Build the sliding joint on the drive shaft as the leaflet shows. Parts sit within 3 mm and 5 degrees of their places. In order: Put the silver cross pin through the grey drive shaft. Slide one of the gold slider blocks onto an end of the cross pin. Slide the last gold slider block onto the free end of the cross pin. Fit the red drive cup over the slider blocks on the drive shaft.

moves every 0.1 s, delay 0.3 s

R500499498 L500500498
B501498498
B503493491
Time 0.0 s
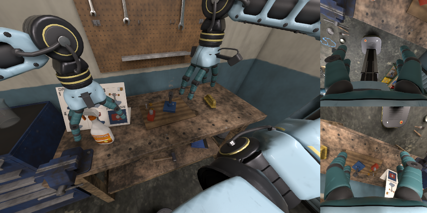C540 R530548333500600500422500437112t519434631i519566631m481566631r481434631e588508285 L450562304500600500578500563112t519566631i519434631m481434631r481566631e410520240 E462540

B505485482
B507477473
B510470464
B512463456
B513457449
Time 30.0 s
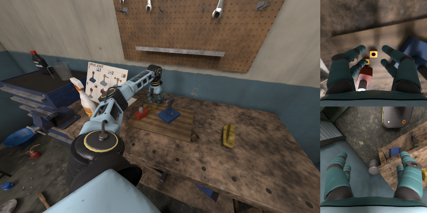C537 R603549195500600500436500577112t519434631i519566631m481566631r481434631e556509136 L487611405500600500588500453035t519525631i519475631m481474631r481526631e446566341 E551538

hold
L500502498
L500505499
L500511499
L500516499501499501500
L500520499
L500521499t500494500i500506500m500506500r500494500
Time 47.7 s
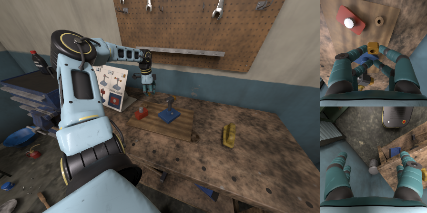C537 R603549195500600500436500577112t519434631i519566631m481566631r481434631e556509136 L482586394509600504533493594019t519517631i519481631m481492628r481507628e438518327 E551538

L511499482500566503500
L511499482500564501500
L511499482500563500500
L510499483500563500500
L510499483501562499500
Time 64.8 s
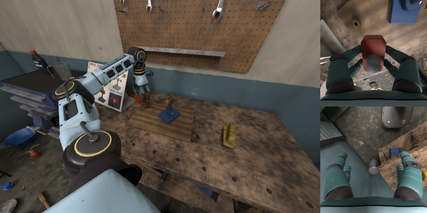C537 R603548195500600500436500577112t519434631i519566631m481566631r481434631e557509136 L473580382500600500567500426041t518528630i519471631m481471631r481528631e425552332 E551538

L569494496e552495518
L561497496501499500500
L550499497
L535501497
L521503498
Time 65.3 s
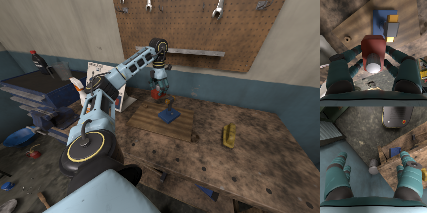C537 R603549195500600500436500577112t519434631i519566631m481566631r481434631e556509136 L499575382499600499567500426041t518528630i519471631m481471631r481528631e445551341 E551538

L510503498
L503502498
hold
hold
hold
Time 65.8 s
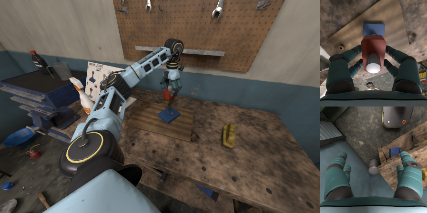C537 R603548195500600500436500577112t519434631i519566631m481566631r481434631e556509136 L511576382499600500568500426041t518528630i519471631m481471631r481528631e452551343 E551538

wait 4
L499499499
L499501499500501500500
L499504499
L499506498
L499508498
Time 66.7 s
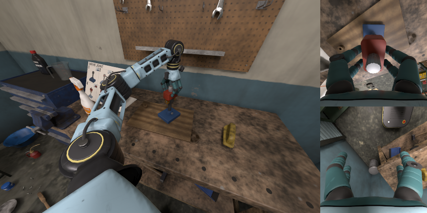C537 R603548195500600500436500577112t519434631i519566631m481566631r481434631e556509136 L511577382500600500568500426041t518528630i519471631m481471631r481528631e452551343 E551538

L499508498
L500507498
L500505498
L499503499
hold
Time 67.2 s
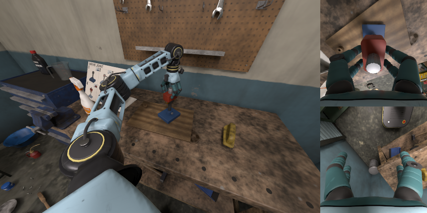C537 R603548195500600500436500577112t519434631i519566631m481566631r481434631e556509136 L511581382500600500567500426041t518528630i519471631m481471631r481529631e451552343 E551538

hold
L499500499
L499498499
L499494499
L499489499
L499485499
L499483498
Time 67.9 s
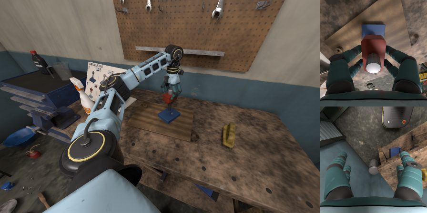C537 R603548195500600500436500577112t519434631i519566631m481566631r481434631e556509136 L511582382500600500567500426041t519528630i519471631m481471631r481528631e451553343 E551538

L499486498
L500489498
hold
L500495498
hold
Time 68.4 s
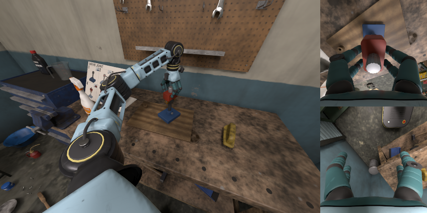C537 R603548195500600500436500577112t519434631i519566631m481566631r481434631e556509136 L511577382500600500567500426041t519528630i519471631m481471631r481528631e452551343 E551538

hold
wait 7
L499499498
L499501499500499500500
L499504499
L499506498
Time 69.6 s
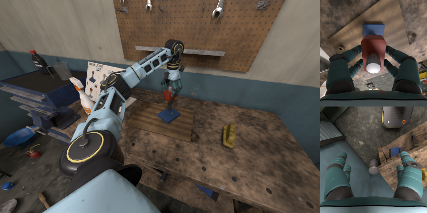C537 R603548195500600500436500577112t519434631i519566631m481566631r481434631e556509136 L511577382500600500567500426041t519528630i519471631m481471631r481528631e452551343 E551538

L499508498
L499509498
L499508498
L499505498
L499502499
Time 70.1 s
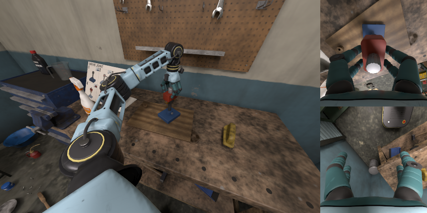C537 R603548195500600500436500577112t519434631i519566631m481566631r481434631e556509136 L511580382500600500568500426041t519528630i519471631m481471631r481528631e451552343 E551538

hold
hold
L499499499
L499497499
L499493499
L499489499
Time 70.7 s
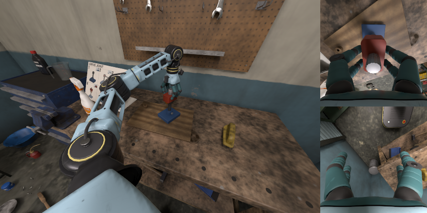C537 R603548195500600500436500577112t519434631i519566631m481566631r481434631e556509136 L511582382500600499568500426041t519528630i519471631m481471631r481528631e451553343 E551538

L499485499
L499484498
L499486498
L500489498
L500492498
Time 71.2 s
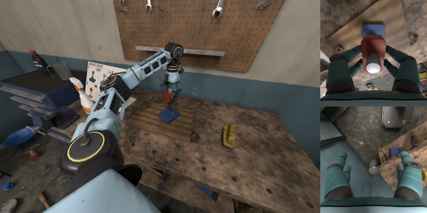C537 R603548195500600500436500577112t519434631i519566631m481566631r481434631e556509136 L511579382500600499568500426041t519528630i519471631m481471631r481528631e452552343 E551538

hold
hold
hold
hold
hold
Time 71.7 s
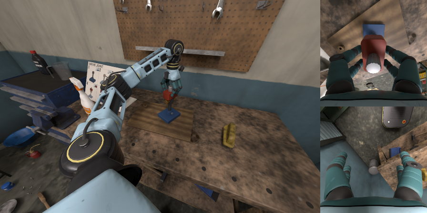C537 R603548195500600500436500577112t519434631i519566631m481566631r481434631e556509136 L511576382500600500568500426041t519528630i519471631m481471631r481528631e452551343 E551538

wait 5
L499499498501501499500
L499501498
L499505498
L499507498500500500500
L499509499
L499509499t500481495i500532488m500530489
L500508499
L500505498
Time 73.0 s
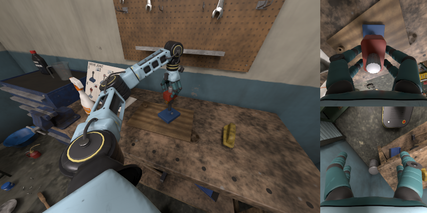C537 R603548195500600500436500577112t519434631i519566631m481566631r481434631e556509136 L511579382500600500567500426041t519528630i519471631m481471631r481528631e451552343 E551538

hold
L499501498
hold
hold
L499499499
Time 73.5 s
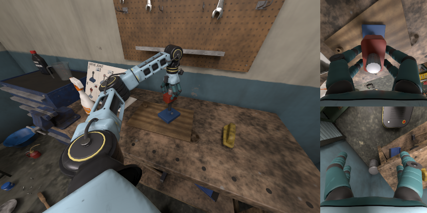C537 R603548195500600500436500577112t519434631i519566631m481566631r481434631e556509136 L511582382500600500567500426041t519528630i519471631m481471631r481528631e451553343 E551538

L499497499
L499494499
L499489498
L500485498
L500483498
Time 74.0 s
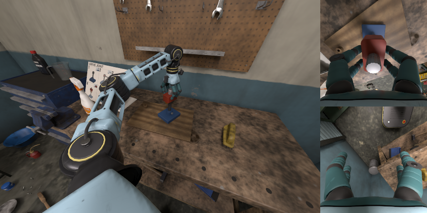C537 R603548195500600500436500577112t519434631i519566631m481566631r481434631e556509136 L511581382500600500567500426041t519528630i519471631m481471631r481528631e451553343 E551538

L500486498
L499489498
hold
hold
hold
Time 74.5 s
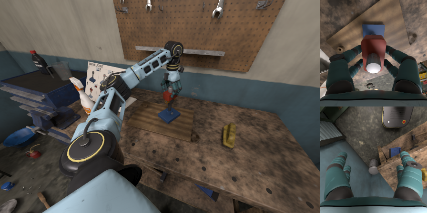C537 R603548195500600500436500577112t519434631i519566631m481566631r481434631e556509136 L511577382500600500567500426041t519528630i519471631m481471631r481528631e452552343 E551538

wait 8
L500499499
L500501499
L500504498
L499507498
L499509498
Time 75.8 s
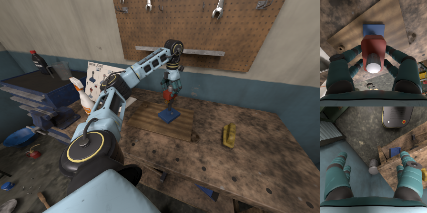C537 R603548195500600500436500577112t519434631i519566631m481566631r481434631e556509136 L511577382500600500567500426041t519528630i519471631m481471631r481528631e452552343 E551538

L499509498
L500507498
L500505498
hold
hold
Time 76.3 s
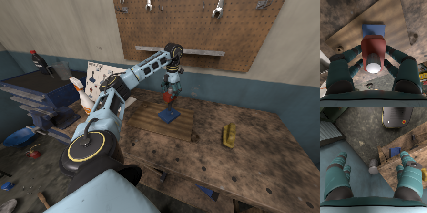C537 R603548195500600500436500577112t519434631i519566631m481566631r481434631e556509136 L511581382500600500567500426041t519528630i519471631m481471631r481528631e451553343 E551538

hold
hold
L499499499
L499497499
L499493499
L499489499
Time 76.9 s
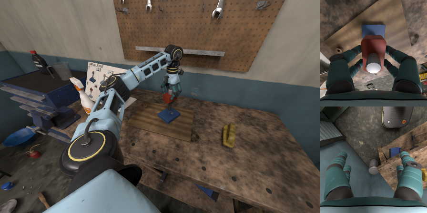C537 R603548195500600500436500577112t519434631i519566631m481566631r481434631e556509136 L511582382500600500567500426041t519528630i519471631m481471631r481528631e451553343 E551538

L499485498
L499483498
L500485498
L500489498
L500493498
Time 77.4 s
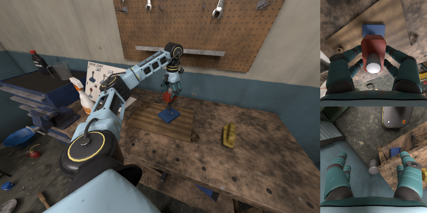C537 R603548195500600500436500577112t519434631i519566631m481566631r481434631e556509136 L511579382500600500567500426041t519528630i519471631m481471631r481528631e451552343 E551538

hold
hold
hold
hold
hold
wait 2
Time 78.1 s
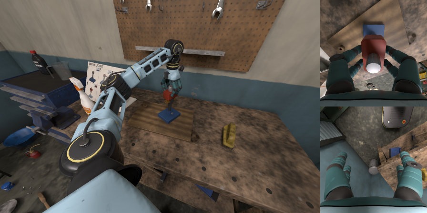C537 R603548195500600500436500577112t519434631i519566631m481566631r481434631e556509136 L511576382500600500567500426041t519528630i519471631m481471631r481528631e452551343 E551538

hold
L495490498
L488484498e495492499
L476484498e483494496
L463489498e471495493
L448494499e461499490
L438496499e454500485
L430498499e450502481
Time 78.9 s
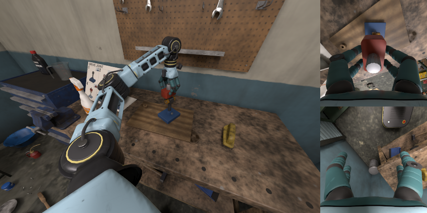C537 R603549195500600500436500577112t519434631i519566631m481566631r481434631e556509136 L505573382500600500567500426041t519528630i519471631m481471631r481528631e447550342 E551538

L428502498e450505477
L431511498
L438522498
L451535498e463510475
L464545498e470510478
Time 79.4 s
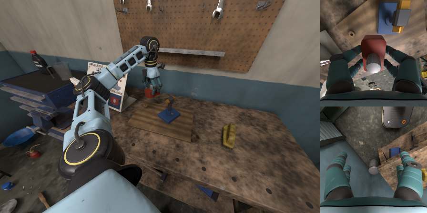C537 R603549195500600500436500577112t519434631i519566631m481566631r481434631e556509136 L479575382501600500567500426041t519528630i519471631m481471631r481528631e428551334 E551538

Re500501501 L478552498e478510482
L489553498
L496550498
L498545498
L499539497
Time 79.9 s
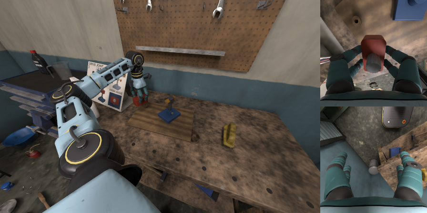C537 R603548195500600500436500577112t519434631i519566631m481566631r481434631e557509136 L465592382500600500567500426041t518528630i519471631m481471631r481528631e417555325 E551538

L500534497
L500529498
L500525498
L500518499
L500512499
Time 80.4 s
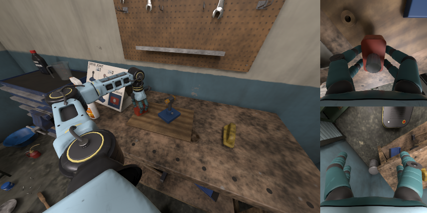C537 R603548195500600500436500577112t519434631i519566631m481566631r481434631e556509136 L465610382500600500567500426041t518528630i519471631m481471631r481528631e415555324 E551538

hold
L500501498
hold
hold
Li500532487
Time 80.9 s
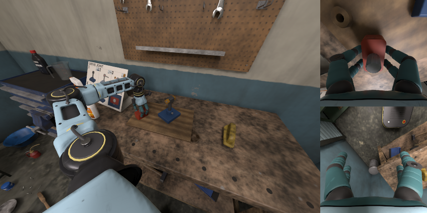C537 R603548195500600500436500577112t519434631i519566631m481566631r481434631e556509136 L465616382500600500567500426041t518528630i519471631m481471631r481528631e415555324 E551538

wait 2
L500499498t500490498i500517495m500516496r500484496
Lt500499500i500500501m500499500r500499500
Lt500502500i500498500m500498500r500502500
Lt500504500i500496500m500496500r500504500
Lt500510500i500492500m500492500r500509500
Li500492499m500491500r500509500
Li500494500m500494500
Li500498500r500503500
hold
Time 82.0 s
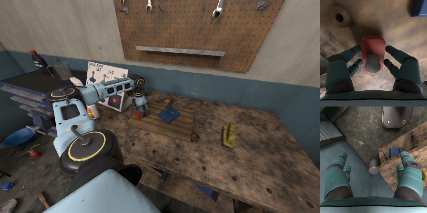C537 R603548195500600500436500577112t519434631i519566631m481566631r481434631e556509137 L465616382500600500567500426057t518537631i519463631m481463631r481536631e415555324 E551538

hold
L499496499
L499490499
L500480499499500499500t500494500i500505500m500505500r500495500
L500470499498500498500
L500460500494500495500i500505500m500505500r500495500
L499453500490500491500t500495500i500505500m500505500r500495500
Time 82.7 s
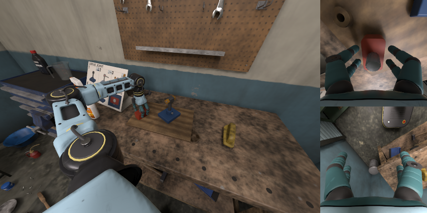C537 R603548195500600500436500577112t519434631i519566631m481566631r481434631e556509137 L465613382500600500567500426060t518538631i519462631m481461631r481538631e415555324 E551538

L502448500485500487500t500495500i500505500m500505500r500495500
L507444499482500484500i500505500m500505500r500495500
L518446499480500482500i500505499m500505499r500495499
L533454497479501481500t500491498i500515497m500515497r500486497
L548466496478501481500t500497500i500505500m500505500r500495500
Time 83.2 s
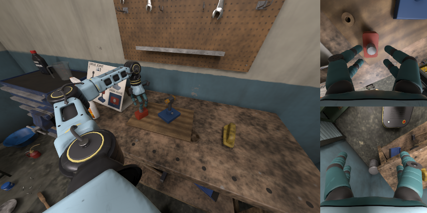C537 R603548195500600500436500577112t519434631i519566631m481566631r481434631e556509137 L465595382513598486566481428044t518530631i519469631m481469631r481531631e417554327 E551538

L561480495478501481500t500502501i500498501m500498501r500502501e540494524
Re500498499 L564491494479500482500e538494521
L559497495482500484500
L546500495486499487500t500501500
L531502497491499491500
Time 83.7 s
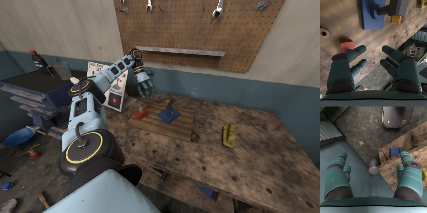C537 R603549195500600500436500577112t519434631i519566631m481566631r481434631e556509136 L484583381537583459556445438038t518528631i519474631m481473631r481526631e431553336 E551538

L517503497495499494500
L508503498
hold
L501501499500500500500
hold
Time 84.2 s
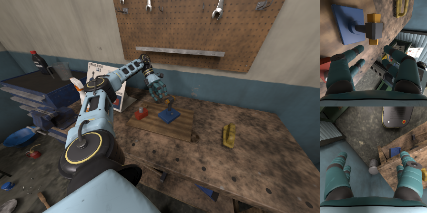C537 R603549195500600500436500577112t519434631i519566631m481566631r481434631e556509136 L497583380547572448548430447041t518529631i519471631m481471631r481528631e438553339 E551538

hold
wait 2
L500501498
L501503497499500500500
L504507494
L506510492499500499500
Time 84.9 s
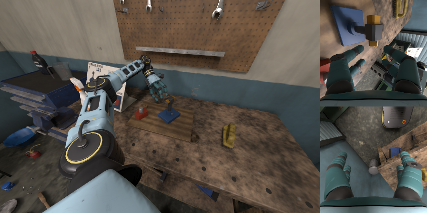C537 R603549195500600500436500577112t519434631i519566631m481566631r481434631e556509136 L497584380547572448548430447041t518529631i519471631m481471631r481528631e438553339 E551538

L508512489
L509513489t500494500i500506500m500506500r500494500
L507511490t500488500i500512500m500512500r500488500
L505508492t500488500i500512500m500512500r500488500
L503504495t500498499i500504499m500504499r500497499
